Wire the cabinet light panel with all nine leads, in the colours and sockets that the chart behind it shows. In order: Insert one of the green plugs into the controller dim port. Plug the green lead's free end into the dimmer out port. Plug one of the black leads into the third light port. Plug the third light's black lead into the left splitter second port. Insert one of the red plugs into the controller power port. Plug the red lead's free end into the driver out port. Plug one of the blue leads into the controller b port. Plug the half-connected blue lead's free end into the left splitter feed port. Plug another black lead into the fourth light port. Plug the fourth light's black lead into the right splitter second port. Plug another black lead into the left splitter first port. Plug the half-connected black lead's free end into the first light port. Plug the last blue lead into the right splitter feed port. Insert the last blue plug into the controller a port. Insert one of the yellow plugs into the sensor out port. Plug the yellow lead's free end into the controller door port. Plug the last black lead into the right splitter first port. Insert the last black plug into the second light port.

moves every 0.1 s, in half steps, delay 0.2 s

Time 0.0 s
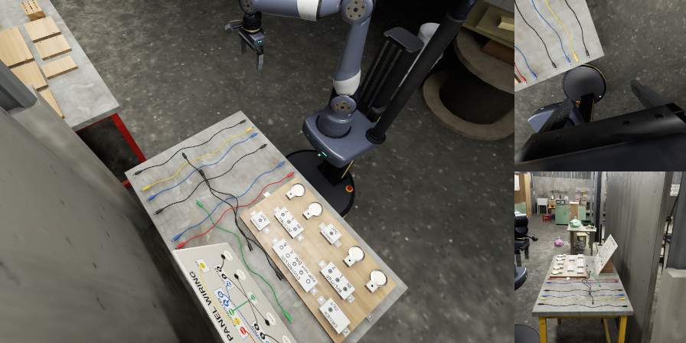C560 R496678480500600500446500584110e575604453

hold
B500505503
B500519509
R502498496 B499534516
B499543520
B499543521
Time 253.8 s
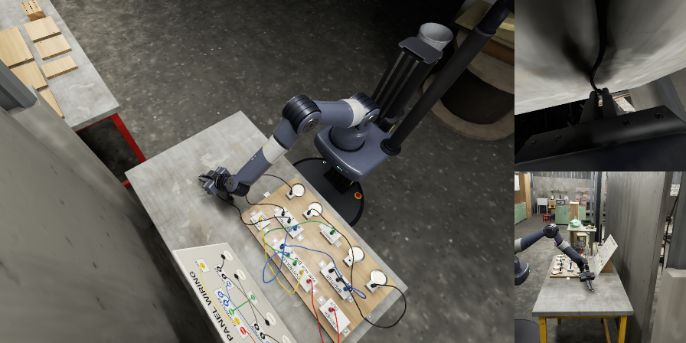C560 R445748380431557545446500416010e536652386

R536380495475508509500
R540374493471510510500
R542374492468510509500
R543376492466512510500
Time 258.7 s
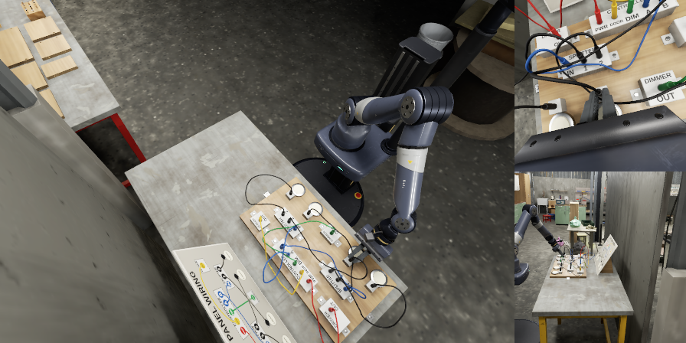C560 R588739295454582466440500580010e610625369

R496530498
R496524498
R496522498
R497510499
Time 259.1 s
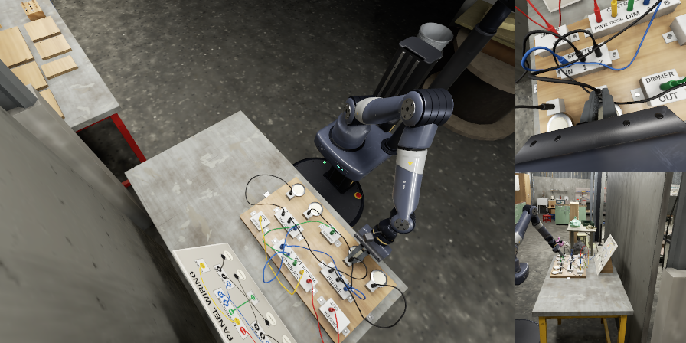C560 R588741295454581465440500580010e610626368

R498498501
R499496503
hold
hold
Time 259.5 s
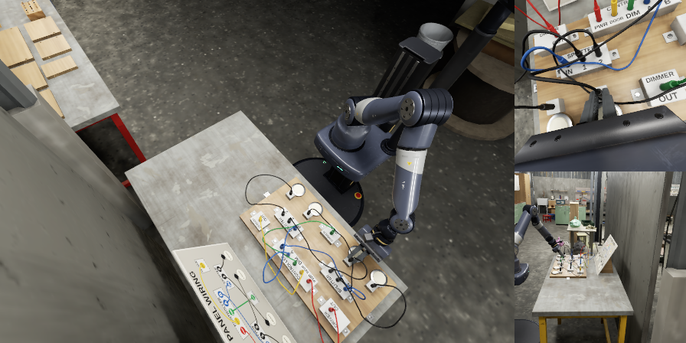C560 R588741295455582466440500580010e610626369

R501496502500500500512
hold
hold
hold
hold
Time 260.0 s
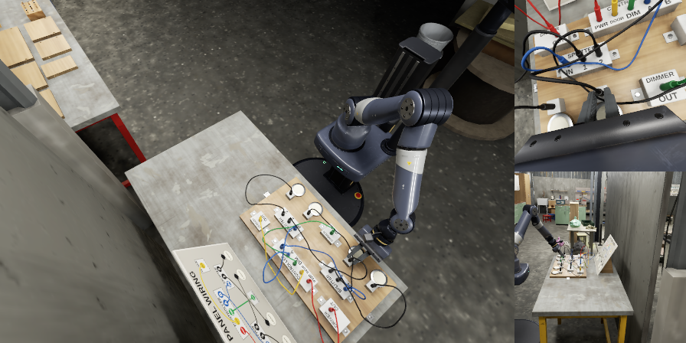C560 R588740295455583466440500580021e610625369

hold
R507478508
R518454515
R530432524
R539420533
R550406540
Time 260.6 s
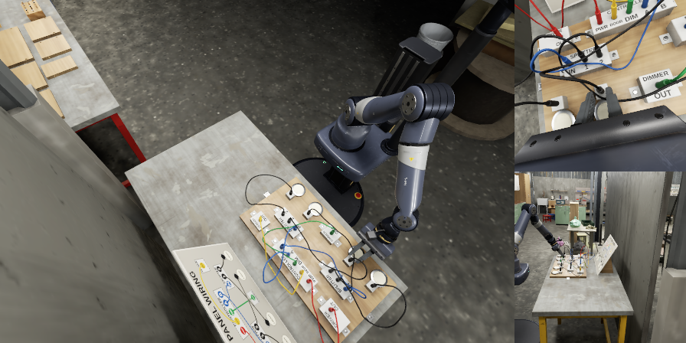C560 R590735297455582466440500580022e610622372

R556404546
R559400547
R556404546
R548416540
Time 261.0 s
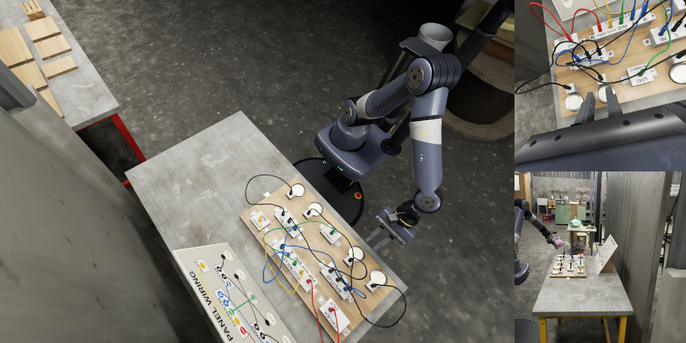C560 R600716305455582465439500580022e613612388

R536428530
R522442518
R510454510
R503478505
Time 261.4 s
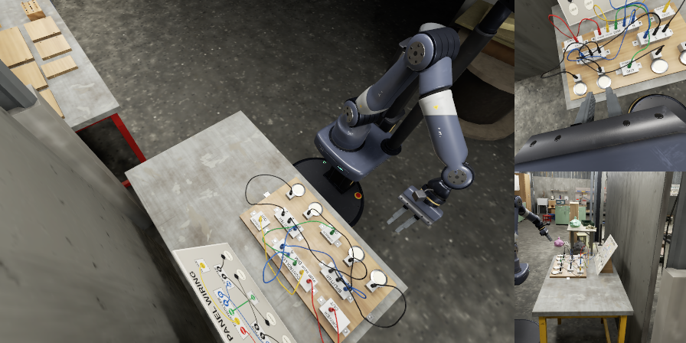C560 R611698313455582466440500580022e614607403

hold
hold
hold
hold
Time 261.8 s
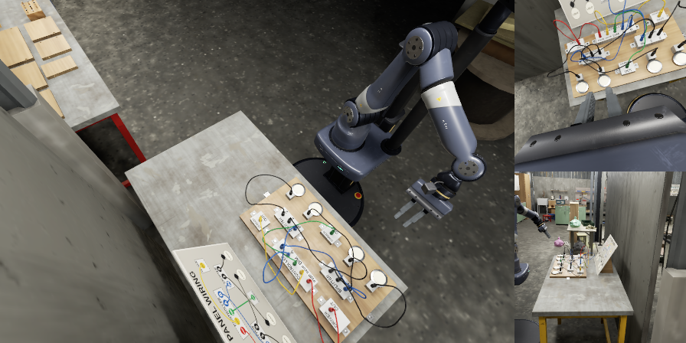C560 R613692314455582466440500580022e613606406

hold
R497498502
hold
hold
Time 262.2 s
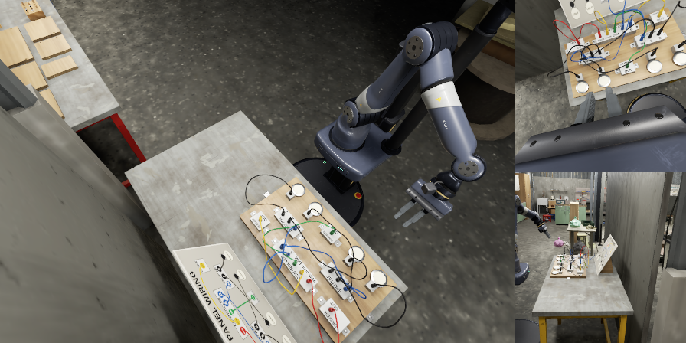C560 R612692314455582466440500580022e613606406

R498500501
hold
hold
hold
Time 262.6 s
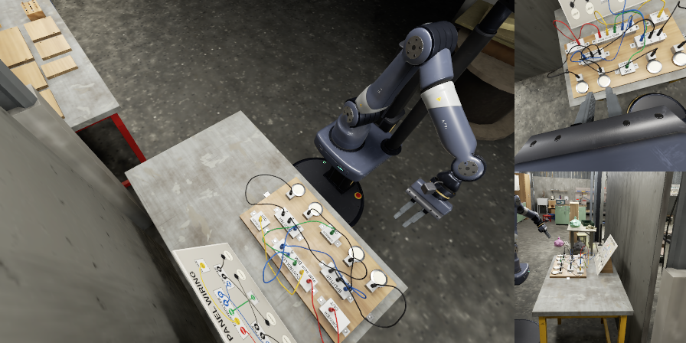C560 R612692314455582466440500580022e613606406

done
